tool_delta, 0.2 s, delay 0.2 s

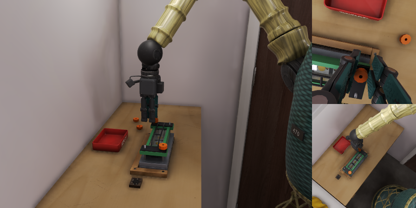R -21 379 933, -1 100 0, 24 1 97, 24. Camera 1364, 0 34 94, 100 -1 0

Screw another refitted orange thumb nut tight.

R491516499499500612497
